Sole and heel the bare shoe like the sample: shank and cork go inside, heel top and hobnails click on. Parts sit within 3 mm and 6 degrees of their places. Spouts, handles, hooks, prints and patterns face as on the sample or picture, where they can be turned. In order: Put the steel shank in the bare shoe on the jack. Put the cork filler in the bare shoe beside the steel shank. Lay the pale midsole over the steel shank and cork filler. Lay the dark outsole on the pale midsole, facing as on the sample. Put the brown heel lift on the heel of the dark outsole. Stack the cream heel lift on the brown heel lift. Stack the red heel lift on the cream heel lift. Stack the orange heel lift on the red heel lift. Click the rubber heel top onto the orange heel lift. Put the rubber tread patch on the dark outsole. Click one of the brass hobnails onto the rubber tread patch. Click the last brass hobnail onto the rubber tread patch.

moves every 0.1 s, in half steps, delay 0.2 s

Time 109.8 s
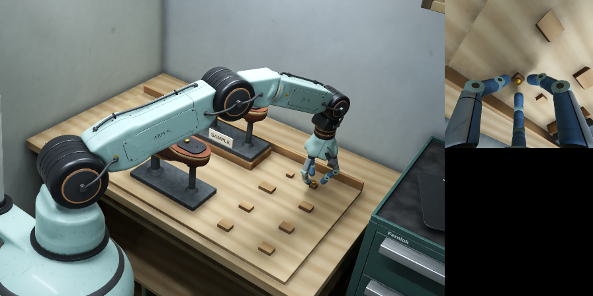C534 R586726549500600500407500537033t500475647i522512647m478512647e513640509

R500522500t500512500i489494500m511494500
Rt500502499i497498499m504498498
Rt500503498i495497497m507496496
Rt500502497i495497496
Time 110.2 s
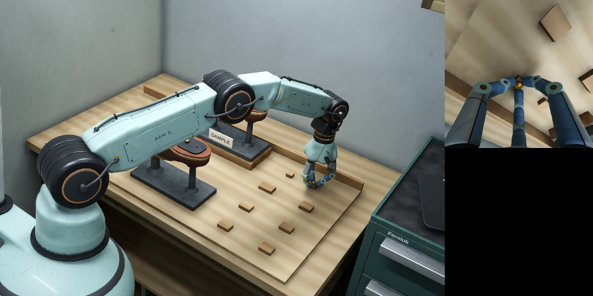C534 R586730550500600500407500537014t500485647i513507647m486508648e513642509

Rt500506498i493496497m508495497
hold
R501502498
R501500498
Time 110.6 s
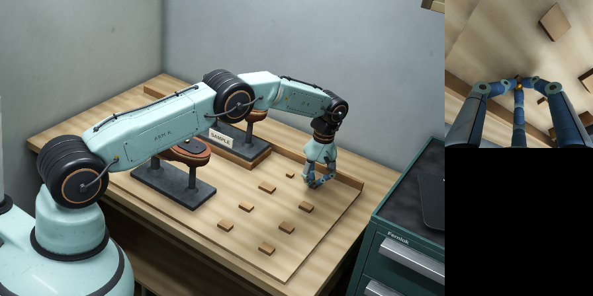C534 R586730550500600500407500537011t500487645i512506646m488508646e513642509

R498486499
R492468497
R466446496i496498498m506496497
R436432497t500502500i497499499m504498498
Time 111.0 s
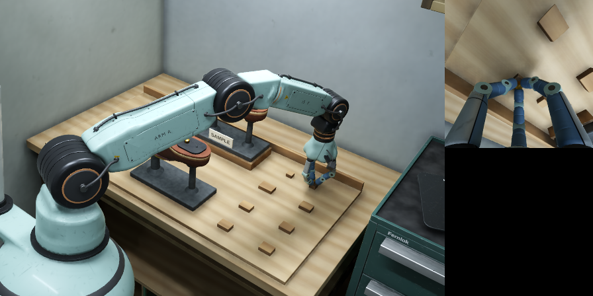C534 R585727549500600500407500537009t500488645i511506645m488507646e513639509

R413428496
R400432494t500503499i496498498m505497498
R394436492t500504498m506497497
R391440493i495497497
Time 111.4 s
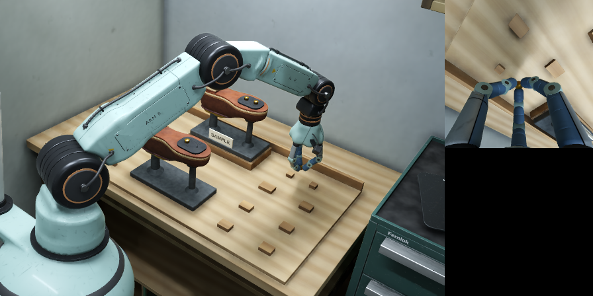C534 R568712548501600500407501537009t500487646i511506646m488507646e500614507

R391442493
R391444493501500503500
R388448493
R388450493
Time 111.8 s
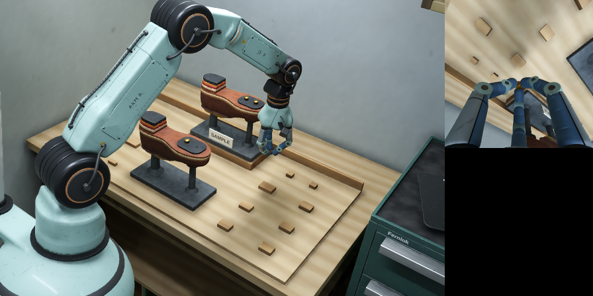C534 R544699546501600501407501537009t500488646i511505645m488507646e483594501

R385452494
R385454494
R385458494
R390464494499500502500
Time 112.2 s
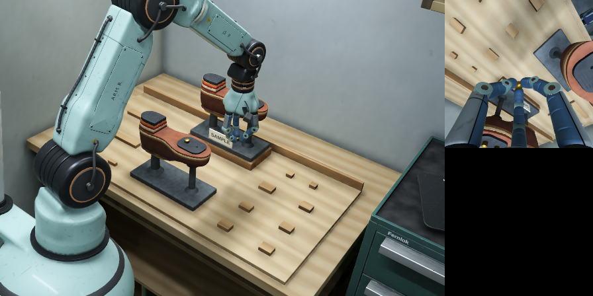C534 R519689544501600501407500537009t500488646i511505645m488507646e465581493

R411480495
R436496497
R467502499i496498498m505497497
R490500500t500503499i497499499m504497498
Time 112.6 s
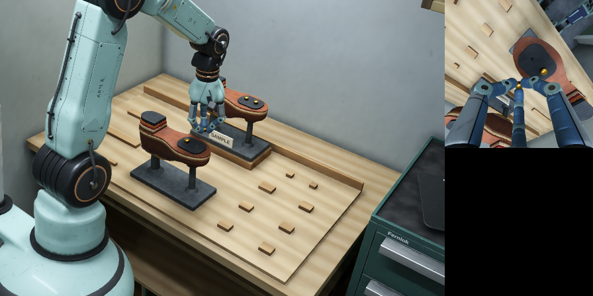C534 R500685543501600500407501537009t500488646i511505645m488507646e454576485

hold
Rm503498499
R499500497
R500500476504500501500
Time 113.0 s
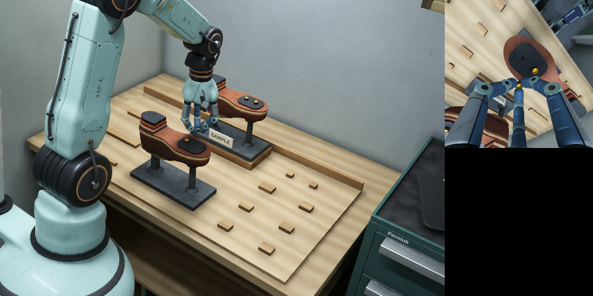C534 R498685543500600500407500537009t500488646i511506646m488507646e454575485

R500502454509500501500
R499506448509500501500
R499512456506500502500
R499516473
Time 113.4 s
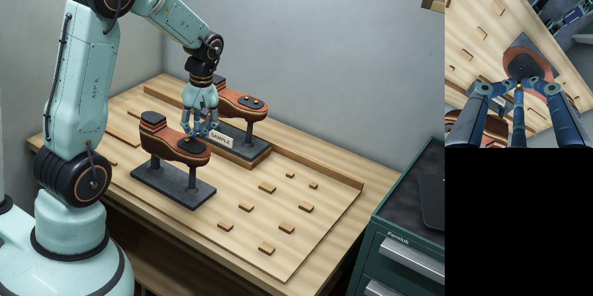C534 R498685535499600505407497537010t500488646i511506646m488507647e451574479

R500516490500500500500
R501516498
R500514500
R500508500
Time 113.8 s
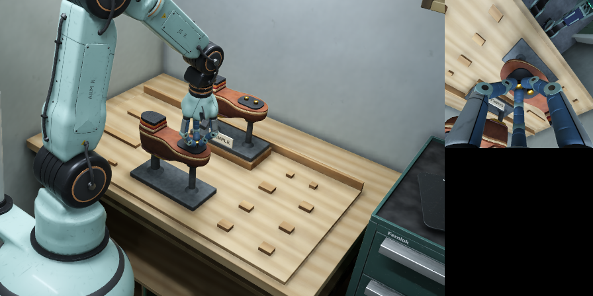C534 R498689531499600506407497537010t500488646i511506646m488507647e450573479

hold
hold
Rt500501499i499499499m502499499
Rt500501500i500500501m501500500
